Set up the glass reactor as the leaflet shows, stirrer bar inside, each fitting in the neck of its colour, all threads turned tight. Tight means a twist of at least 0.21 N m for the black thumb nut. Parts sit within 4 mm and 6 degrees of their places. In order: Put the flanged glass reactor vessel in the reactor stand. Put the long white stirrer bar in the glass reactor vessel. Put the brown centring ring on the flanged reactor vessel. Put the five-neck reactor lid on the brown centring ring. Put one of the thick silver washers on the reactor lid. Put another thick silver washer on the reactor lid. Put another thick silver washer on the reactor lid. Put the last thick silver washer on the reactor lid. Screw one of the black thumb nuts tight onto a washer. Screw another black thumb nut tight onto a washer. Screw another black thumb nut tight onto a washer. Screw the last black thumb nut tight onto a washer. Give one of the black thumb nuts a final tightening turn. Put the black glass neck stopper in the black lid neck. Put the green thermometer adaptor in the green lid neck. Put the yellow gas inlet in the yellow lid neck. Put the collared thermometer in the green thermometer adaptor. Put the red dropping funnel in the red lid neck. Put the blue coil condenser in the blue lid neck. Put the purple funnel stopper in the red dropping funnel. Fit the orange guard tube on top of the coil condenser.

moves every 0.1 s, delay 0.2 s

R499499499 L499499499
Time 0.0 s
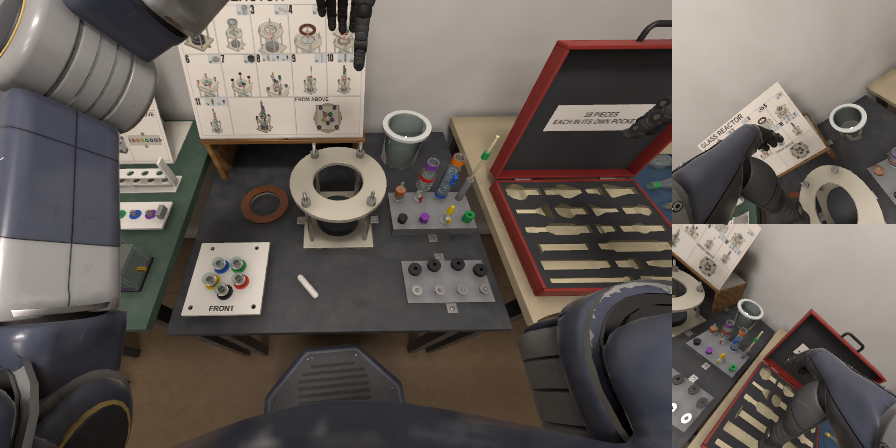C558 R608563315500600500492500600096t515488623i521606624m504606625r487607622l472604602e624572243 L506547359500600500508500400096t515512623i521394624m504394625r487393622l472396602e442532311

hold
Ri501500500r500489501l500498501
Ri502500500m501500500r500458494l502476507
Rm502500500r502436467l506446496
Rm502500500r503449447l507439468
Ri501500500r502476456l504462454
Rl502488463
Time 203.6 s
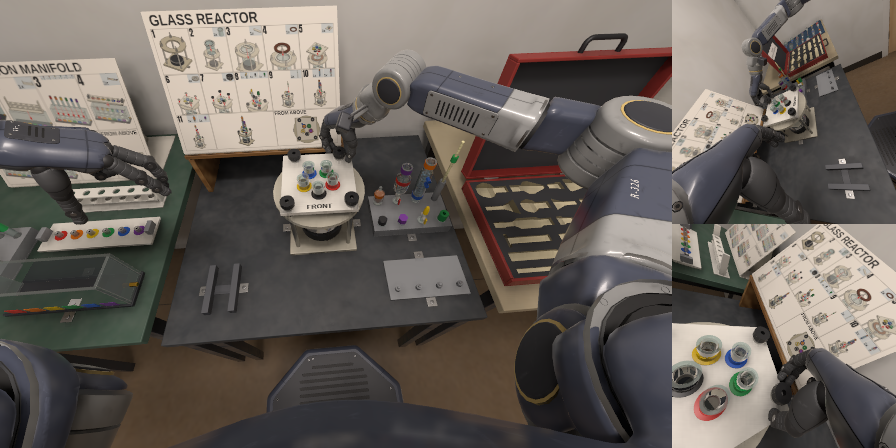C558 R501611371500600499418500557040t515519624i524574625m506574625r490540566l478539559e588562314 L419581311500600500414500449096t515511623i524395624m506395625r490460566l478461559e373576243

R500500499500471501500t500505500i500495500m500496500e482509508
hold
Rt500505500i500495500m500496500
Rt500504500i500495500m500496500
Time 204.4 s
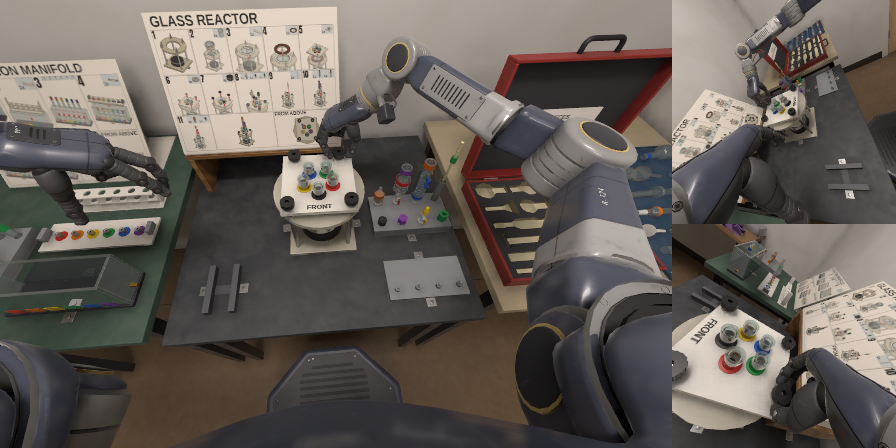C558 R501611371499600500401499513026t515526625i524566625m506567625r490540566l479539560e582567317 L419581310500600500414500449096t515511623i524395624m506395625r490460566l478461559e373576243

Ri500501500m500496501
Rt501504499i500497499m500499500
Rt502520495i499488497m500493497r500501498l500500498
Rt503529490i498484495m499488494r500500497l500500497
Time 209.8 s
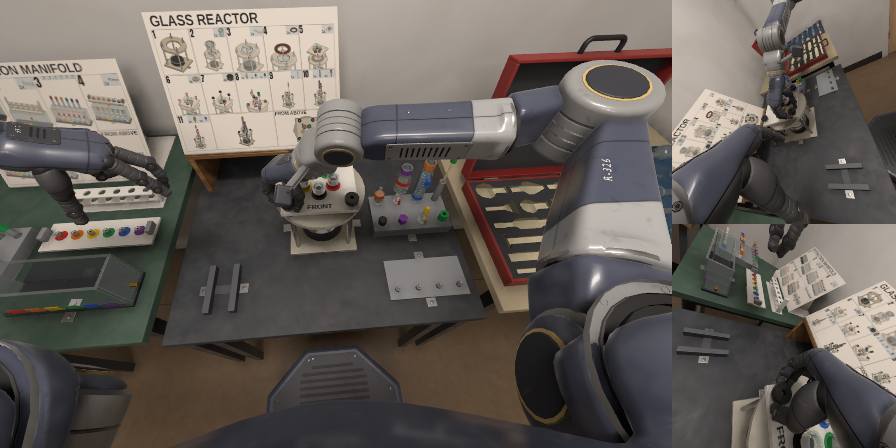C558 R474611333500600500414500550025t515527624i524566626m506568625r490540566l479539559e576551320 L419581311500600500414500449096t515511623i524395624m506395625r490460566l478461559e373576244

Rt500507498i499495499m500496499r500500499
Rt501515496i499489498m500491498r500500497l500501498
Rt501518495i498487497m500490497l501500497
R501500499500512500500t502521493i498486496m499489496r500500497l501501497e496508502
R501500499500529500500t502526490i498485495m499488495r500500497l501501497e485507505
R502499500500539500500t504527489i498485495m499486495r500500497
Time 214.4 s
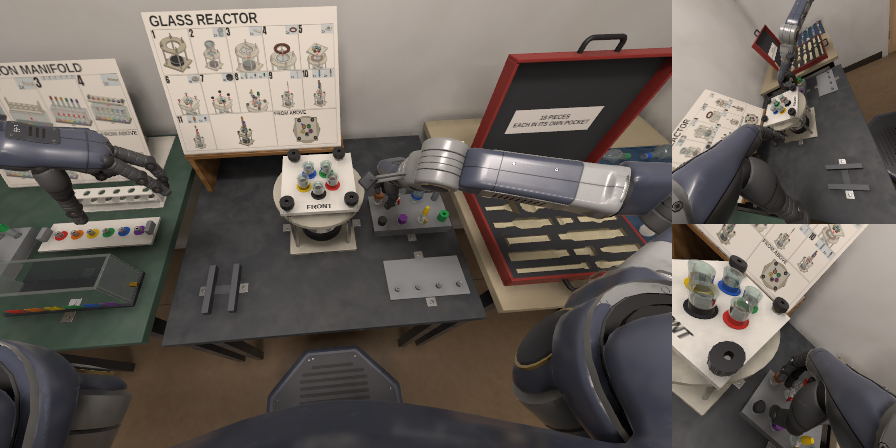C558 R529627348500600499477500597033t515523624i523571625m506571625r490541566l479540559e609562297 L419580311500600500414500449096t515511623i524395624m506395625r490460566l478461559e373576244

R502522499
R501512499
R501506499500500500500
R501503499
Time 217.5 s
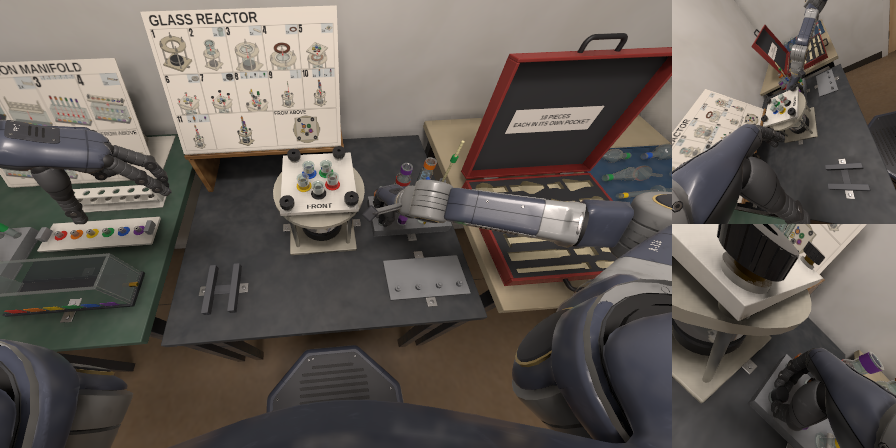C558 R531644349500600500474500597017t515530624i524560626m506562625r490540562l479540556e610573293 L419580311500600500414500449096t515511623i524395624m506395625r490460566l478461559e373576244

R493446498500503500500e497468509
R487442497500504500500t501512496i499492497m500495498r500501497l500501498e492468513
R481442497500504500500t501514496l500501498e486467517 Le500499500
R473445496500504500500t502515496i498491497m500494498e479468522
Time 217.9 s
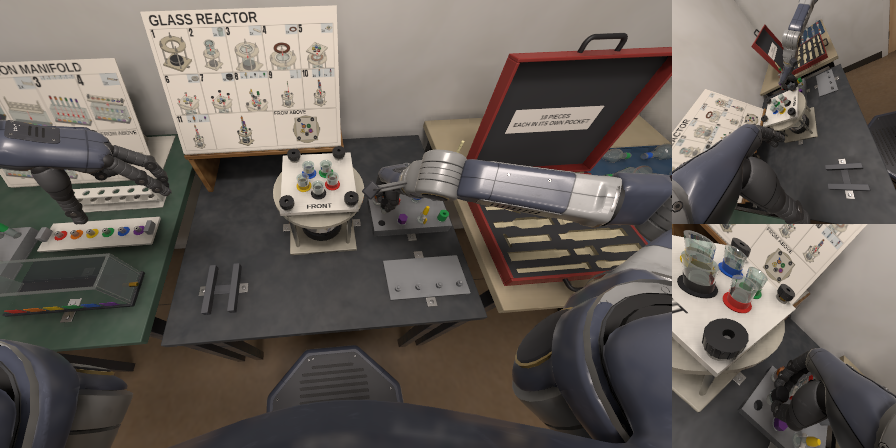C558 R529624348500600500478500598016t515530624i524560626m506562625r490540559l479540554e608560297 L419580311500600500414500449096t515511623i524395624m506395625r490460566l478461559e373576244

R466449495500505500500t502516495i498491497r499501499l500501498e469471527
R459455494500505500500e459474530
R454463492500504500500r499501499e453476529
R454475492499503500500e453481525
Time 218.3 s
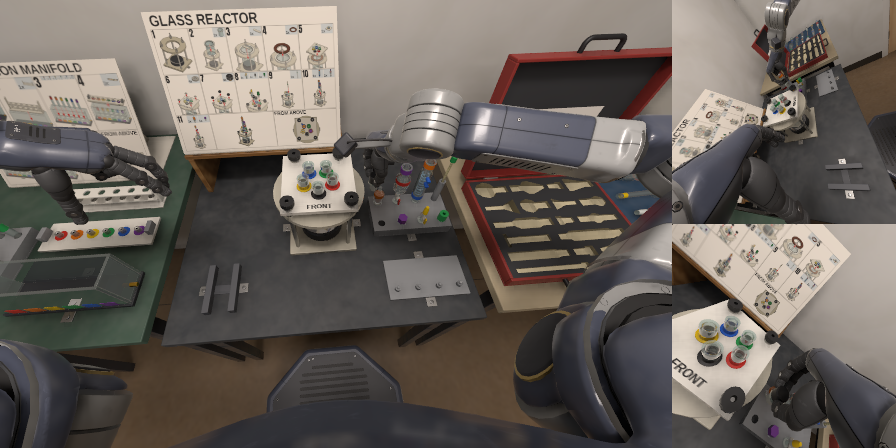C558 R515600347500600501485499599016t515530624i524560625m507562625r490542557l478542551e595547308 L419580311500600500414500449096t515511623i524395624m506395625r490460566l478461559e373576244

R457486493500503500500
R465498494
R475507496500502500500
R487509497
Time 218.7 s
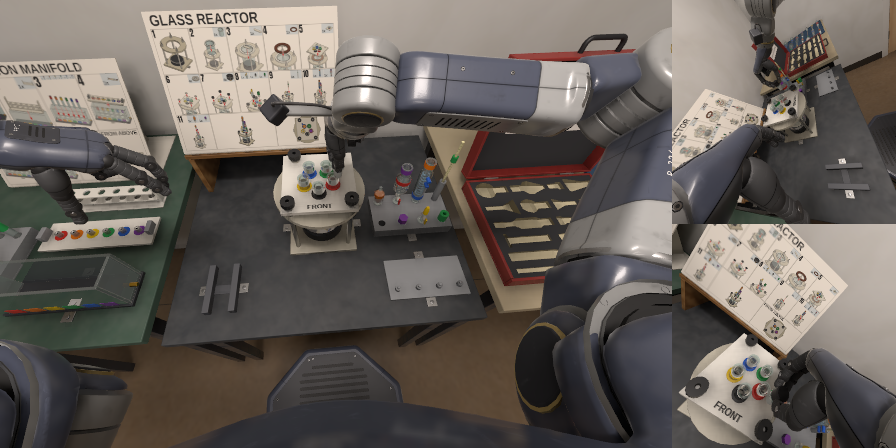C558 R498591344500600500490500599016t515530624i524560625m507562625r490542556l478542551e580541316 L419580311500600500414500449096t515511623i524395624m506395625r490460566l478461559e373576244

R496508498
R500504499
R501501499
hold
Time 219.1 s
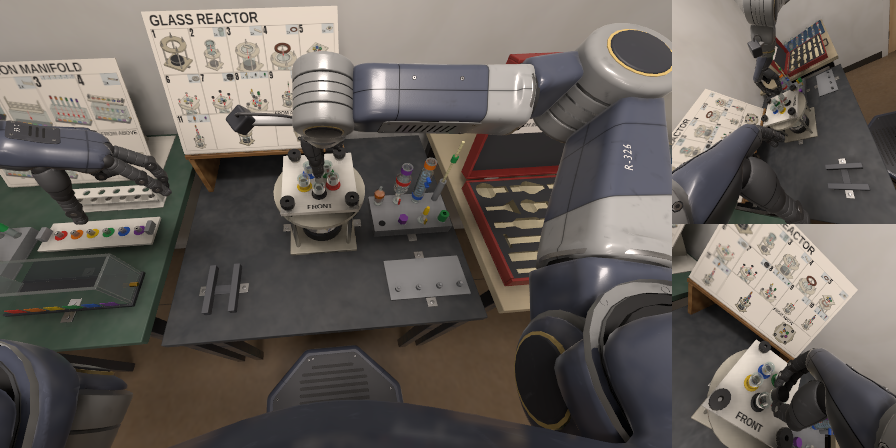C558 R490595343500600500492500600016t515530624i524560625m507562625r490542556l478542551e571543320 L419580311500600500414500449096t515511623i524395624m506395625r490460566l478461559e373576244

hold
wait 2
R502500499
hold
Rt503515495i498490496m499493497r500501500
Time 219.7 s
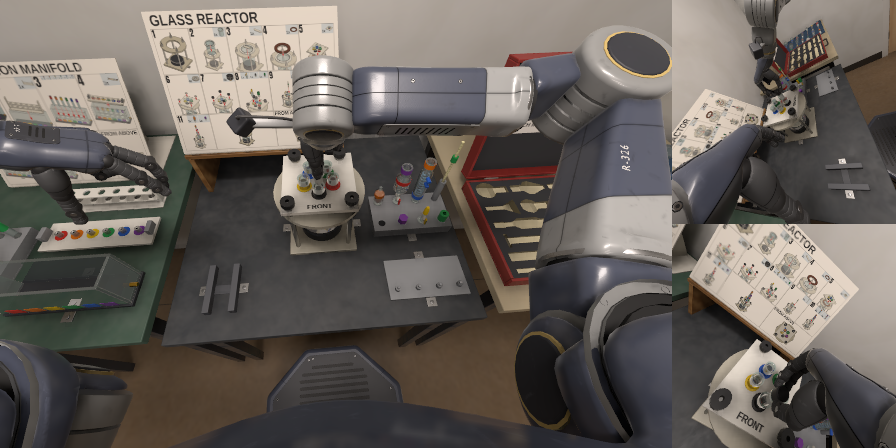C558 R490595343500600500491500600016t515530624i524560625m507562625r490542556l478542551e571543320 L419580311500600500414500449096t515511623i524395624m506395625r490460566l478461559e373576244

hold
hold
R501502499501500501500
R501505499502500503500
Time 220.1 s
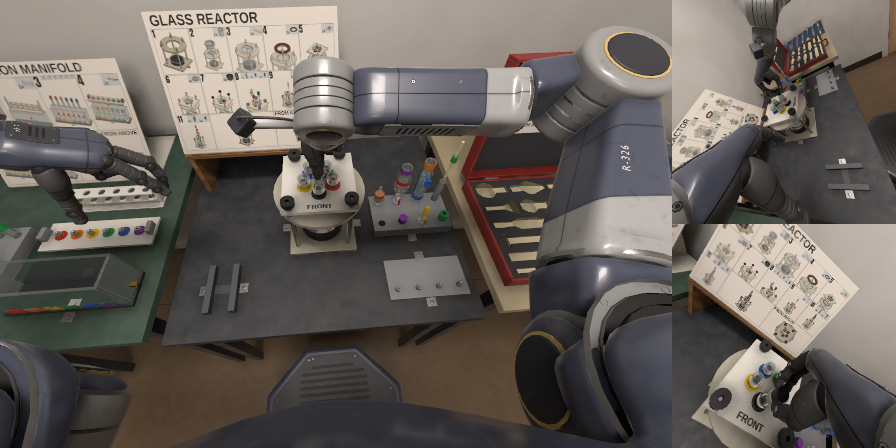C558 R490595343500600500491500600016t515530624i524560625m506561625r490543556l478542551e571543320 L419580311500600500414500449096t515511623i524395624m506395625r490460566l478461559e373576244

R501507499e503503500
R501509499e500501500
R501511499
R501513499
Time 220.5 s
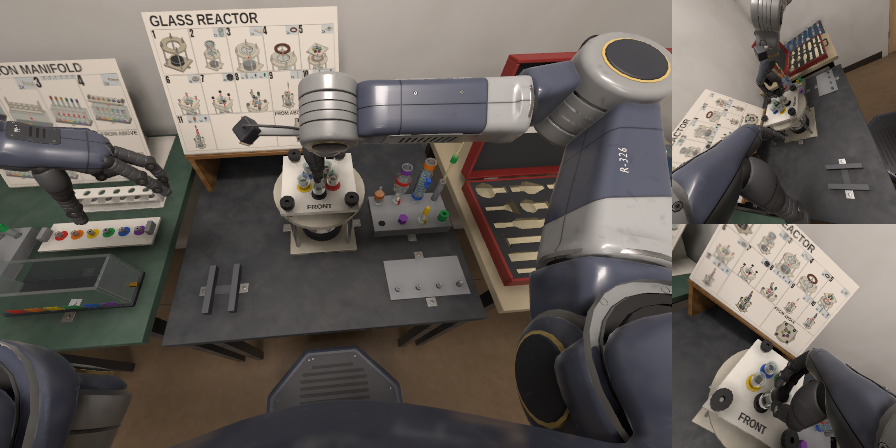C558 R490598343497600502492498600016t516530624i524560625m506561625r490543556l478542551e572544320 L419581311500600500414500449096t515511623i524395624m506395625r490460566l478461559e373576244

R501511499
R501509499
R501505498
hold
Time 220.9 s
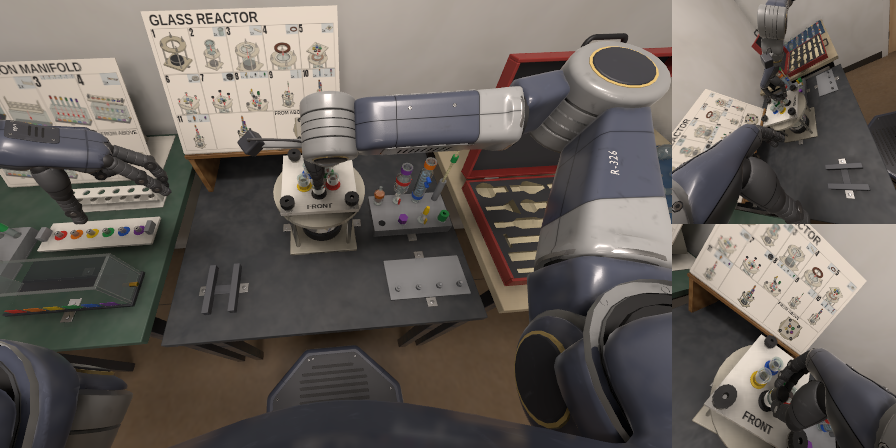C558 R490603343497600501491498600016t516530624i524560625m506561625r490543556l478542551e572546320 L419580311500600500414500449096t515511623i524395624m506395625r490460566l478461559e373576244

hold
hold
R501499499t501508498i499495498m500497499
Rt500499500i500499500m500499500
Rt500498500i500501500m500502500
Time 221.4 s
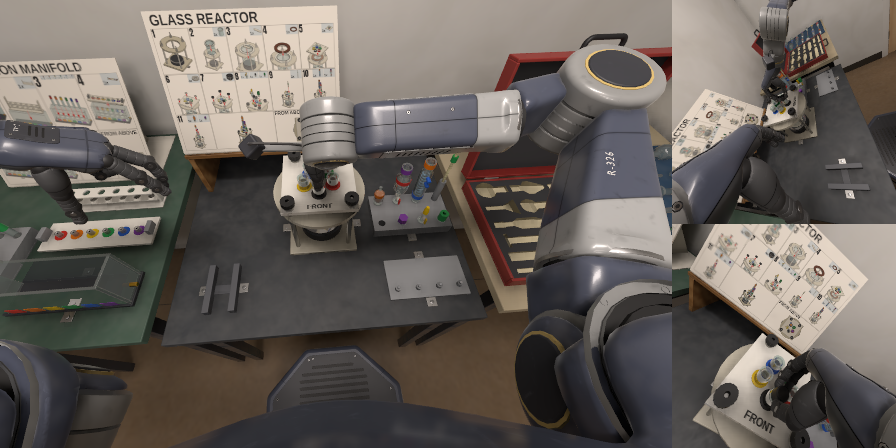C558 R490604343497600502491498600016t516530624i524560625m506561625r490543556l478542551e572547320 L419580311500600500414500449096t515511623i524395624m506395625r490460566l478461559e373576244

R501497499t500498500i500503500m500503500
R501491499t500497500i500504500m500504500
R502484500t500494500i500509500m500507500r500499502l500499501
R507478500t500496500r500497503l501498505e506489496
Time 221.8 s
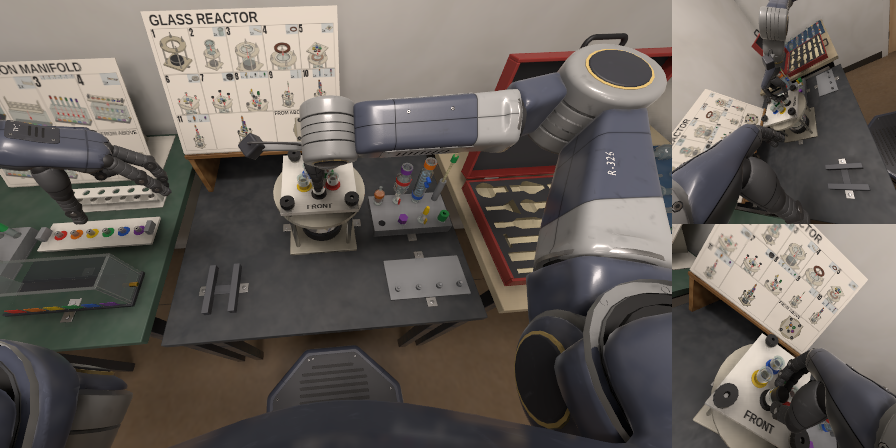C558 R490603343498600501491498600021t515527624i524562625m506564625r490543556l478542551e572546320 L419580311500600500414500449096t515511623i524395624m506395625r490460566l478461559e373576244

R513475500r500498506l500499504e512486493
R527481501r500499504l501498504e526491488
R542490504m500501500r500500503l500499504e540499482
R554500506r500500502l501499504e551505474
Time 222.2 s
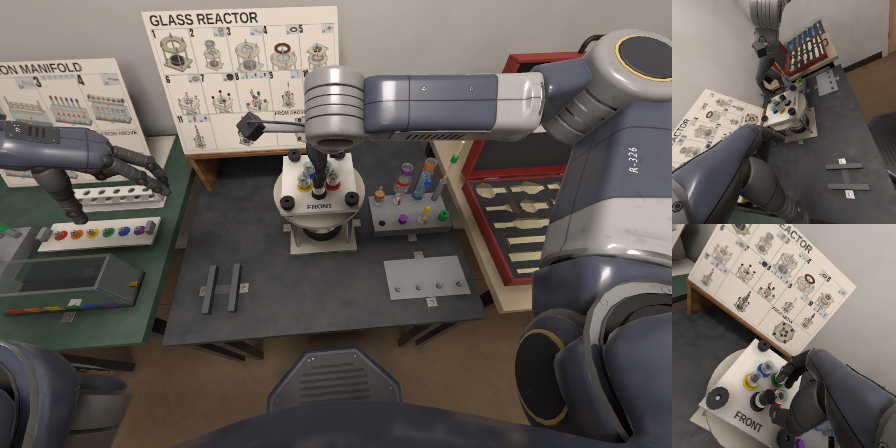C558 R494593343497600502491498600032t515523624i524570625m506570625r490540561l478540555e579542317 L419580311500600500414500449096t515511623i524395624m506395625r490460566l478461559e373576244

R561508506499500500500r500500502e553511467
R562515505499500499500r500500502e552516462
R561519505r500500502l500500501e548519457
R559523505r500500502e542520454
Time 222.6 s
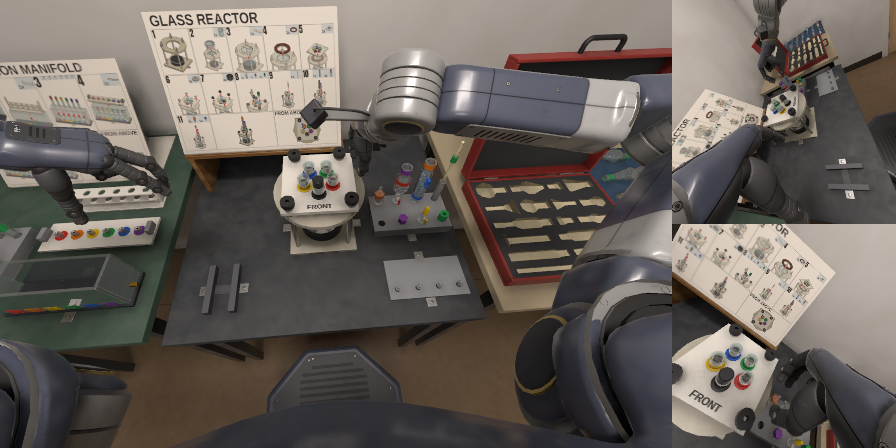C558 R518595346498600501492499600033t515523624i524571625m506571625r490540564l479539559e602546302 L419580311500600500414500449096t515511623i524395624m506395625r490460566l478461559e373576244

R558526506e535521453
R556530506e527521455
R554533505500501499500e521522459
R550537504e515522463 Le500499501
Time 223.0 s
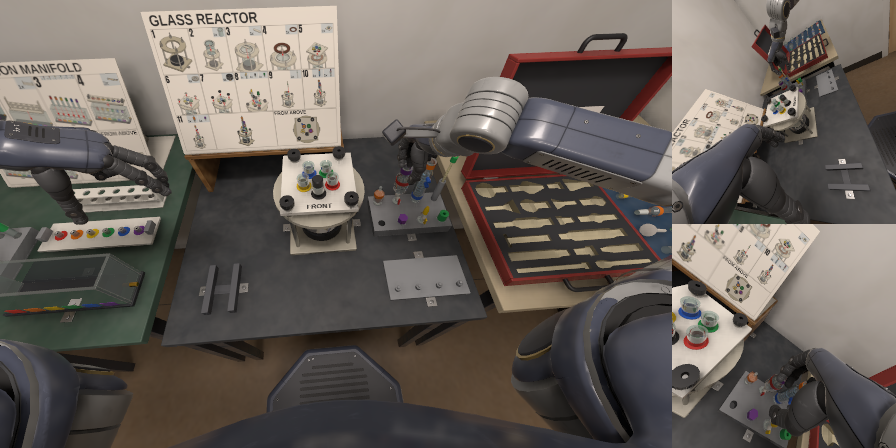C558 R544606349498600501491499600033t515523624i524571625m506571625r490540566l478539559e618555281 L419580311500600500414500449096t515511623i524395624m506395625r490460566l478461559e373576244

R546541504e510520468
R538541504
R529539503500500499500
R518535501
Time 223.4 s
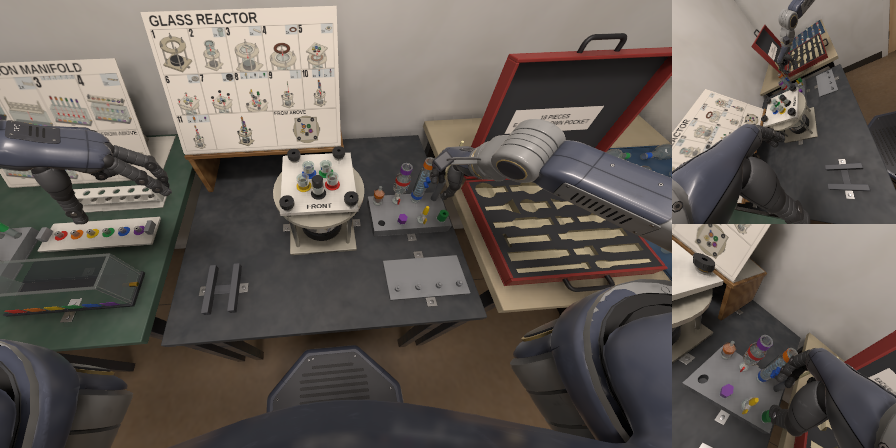C558 R566623351499600500492500600033t515523624i524571625m506571625r490540566l478539559e623565267 L419580311500600500414500449096t515511623i524395624m506395625r490460566l478461559e373576244

R510529500
R505519499
R501510499
R500504500
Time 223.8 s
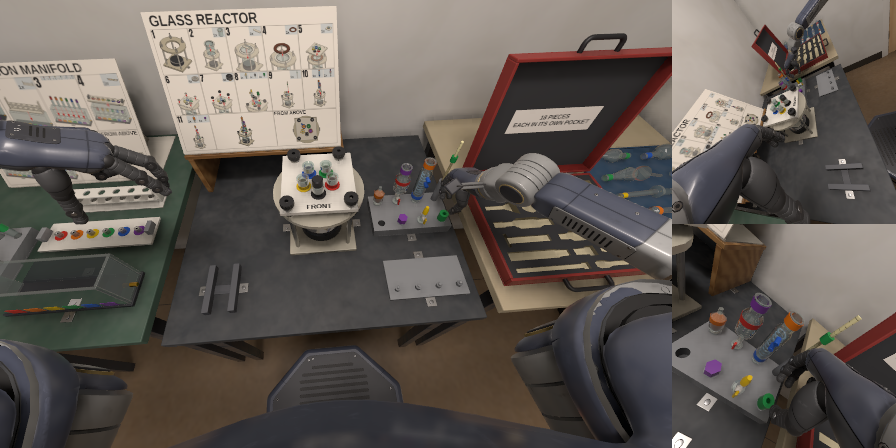C558 R573638352500600500492500600033t515523624i524571625m506571625r490540566l478539560e623573264 L419580311500600500414500449096t515511623i524395624m506395625r490460566l478461559e373576244

hold
R500500499
hold
hold
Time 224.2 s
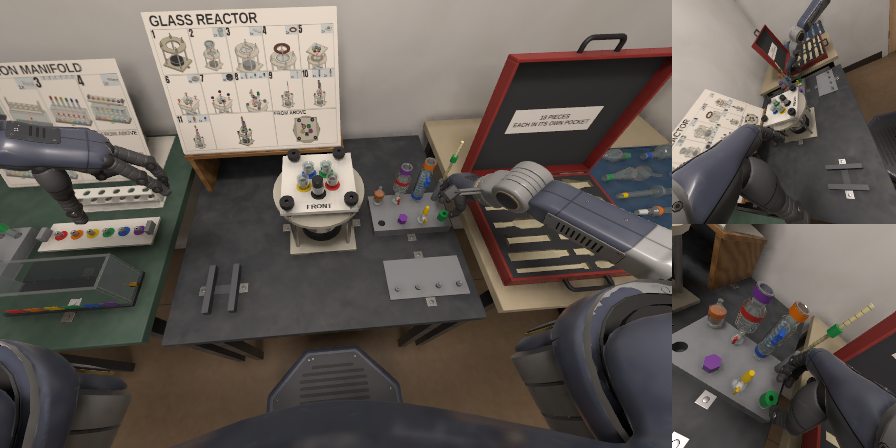C558 R573640352500600500492500600033t515523624i524571625m506571625r490540566l478539559e623574264 L419580311500600500414500449096t515511623i524395624m506395625r490460566l478461559e373576244

hold
hold
R499499499
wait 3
R499509499e499503502
R499518499t500502500i500498500m501498500
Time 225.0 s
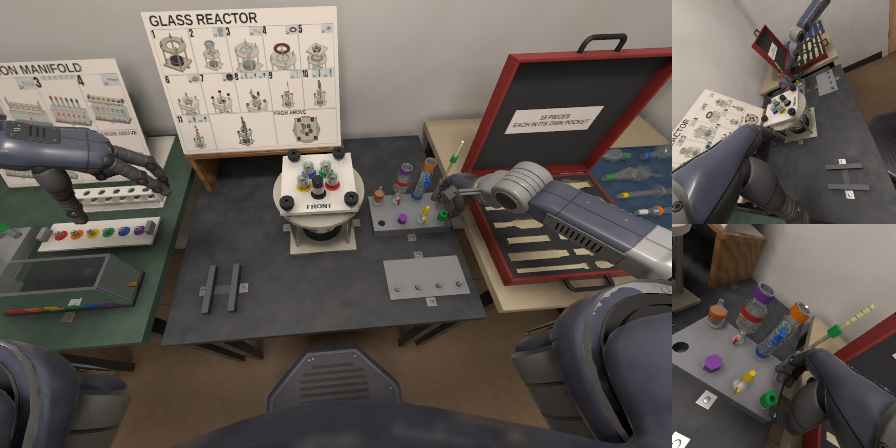C558 R573640352500600500492500600033t515523624i524571625m506571625r490540566l478539560e623574264 L419580311500600500414500449096t515511623i524395624m506395625r490460566l478461559e373576244

R500520499t500503500i499498500m500499500
R500516499t500501500i500497500m500498500
R500509499t500503500i500495500m500496500
R500502499
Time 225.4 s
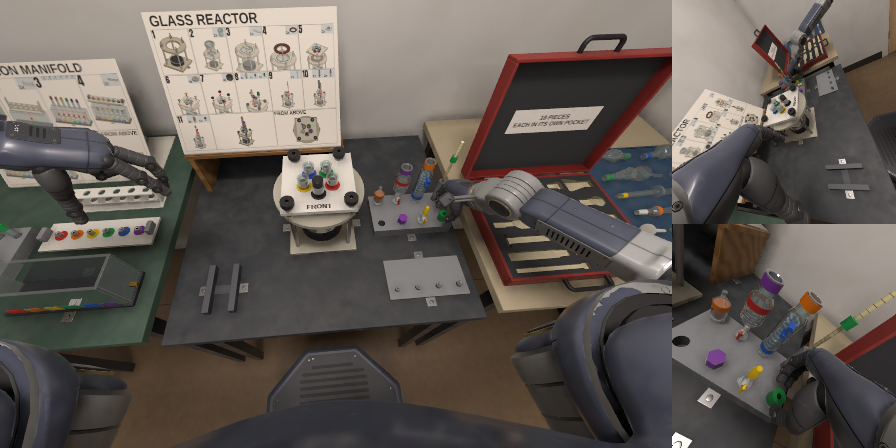C558 R573646352500600500492500600030t515524624i524569625m506569625r490540566l478539560e622577264 L419580311500600500414500449096t515511623i524395624m506395625r490460566l478461559e373576244

Ri500495500m500496500
Rt500503500i500495500m500496500
Ri500495500m500496500
Rt499503500i500495500m500496500
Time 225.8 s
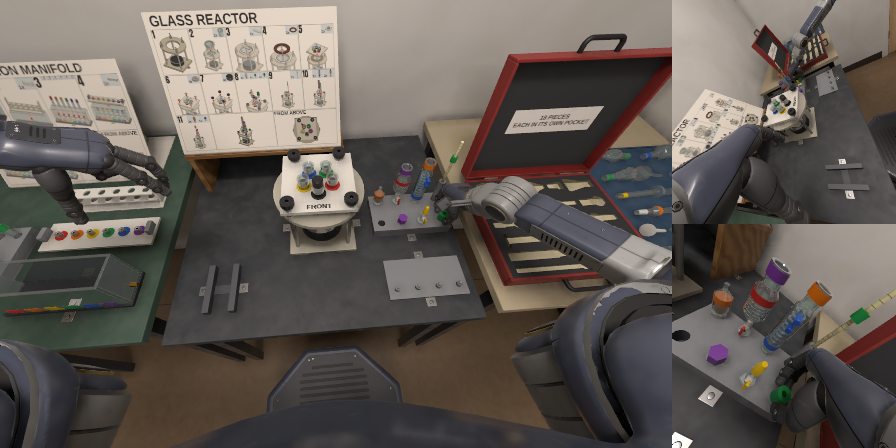C558 R573649352500600500492500600023t516527624i524564625m506566625r490540566l478539559e621579264 L419580311500600500414500449096t515511623i524395624m506395625r490460566l478461559e373576244

Rt499498500m500496500
Rt500502500i499498500m500499500
Rt501510498i499497499m500497499r500500498l501500498
Rt502517495i499494497m500495497r500500497
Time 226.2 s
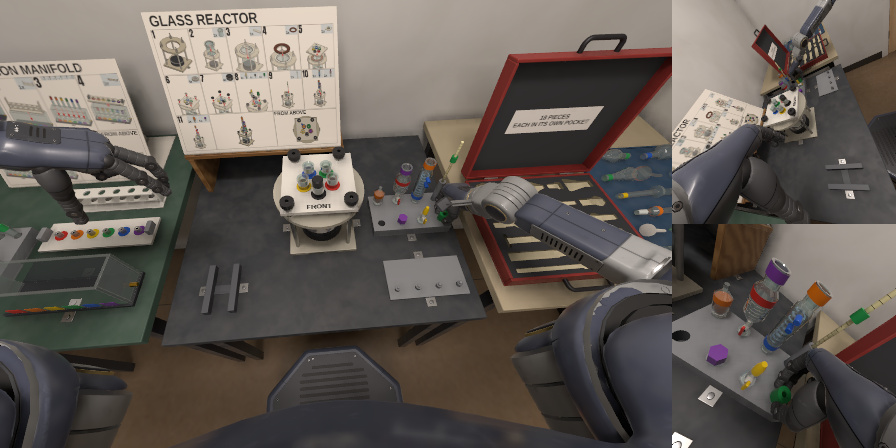C558 R573649352500600500492500600018t515527624i524559626m506562625r490540566l478539559e621579264 L419580311500600500414500449096t515511623i524395624m506395625r490460566l478461559e373576244

Rt502517495i499493497m500494497l501500497
R500498499t502517495i498491497m499491496r500500497
R500492499r500500497l501500497
R500483499
